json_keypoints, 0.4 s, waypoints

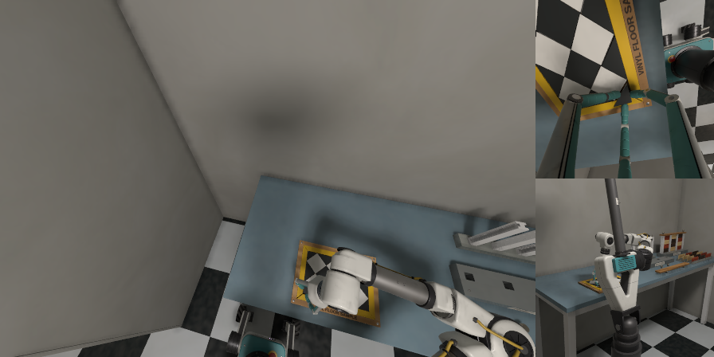R 365 -114 39, 6 12 -99, -69 72 5, 21, tips 0 -16 199, 15 9 199, -15 8 199. Base. Camera 280 9 859, 54 13 -83, 23 -97 -1
{"arm": {"points": [357.9, -128.7, 157.5, 379.1, -128.5, 37.6, 350.9, -99.4, 39.6], "thumb": [0.0, -15.8, 199.2], "index": [14.7, 9.1, 199.1], "middle": [-14.6, 8.5, 199.2]}, "base": [0.0, 0.0, 0.000]}

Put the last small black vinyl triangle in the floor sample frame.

{"arm": {"points": [357.9, -127.1, 154.6, 373.6, -121.2, 35.1, 355.8, -102.9, 36.4], "thumb": [0.0, -12.6, 198.1], "index": [11.8, 6.3, 197.8], "middle": [-11.7, 6.0, 197.9]}, "base": [0.1, -0.2, 0.000]}
